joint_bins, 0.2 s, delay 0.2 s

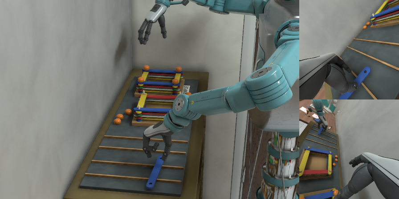R joints 81 50 -59 96 88 -74 -7, 524 -211 282, 1 0 -100, 64 77 0, 96, tips 15 -12 123, 21 106 124, 4 106 125. L joints 85 73 -111 111 46 -33 48, 456 334 60, 0 0 -100, -97 26 0, 21, tips 15 -22 124, 15 -72 126, 6 -44 74. Torso joints 387. Base. Camera 317 1619 834, 11 -91 -41, -99 -12 -1

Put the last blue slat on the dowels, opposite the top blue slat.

128 128 128 128 128 128 128 255 128 128 128 128 128 128 128 128 128 125 129 126 125 119 131 140 56 128 128 128 128 128 128 128 128 128 128 128 128 128
